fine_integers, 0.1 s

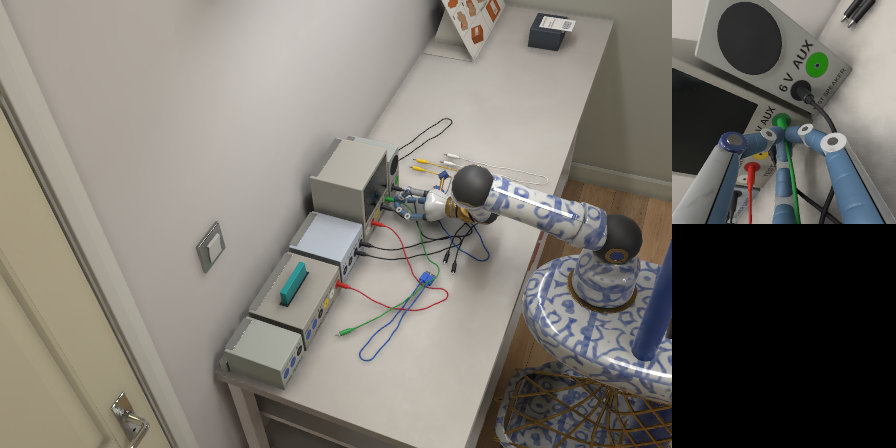R 639 -140 868, 98 1 -18, -18 0 -98, 2, tips 0 -8 145, 8 6 145, -8 5 145. Base. Camera 68 1230 2287, 35 -61 -71, -90 -43 -8
63866,-13997,86801,-13433,13316,-11101,163,0,-763,14462,752,603,14494,-752,523,14462,0,0,0

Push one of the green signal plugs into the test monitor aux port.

64068,-14045,86862,-13556,13369,-11093,2081,0,-2063,14662,1752,1003,14694,-1752,1023,14662,33,-1,2
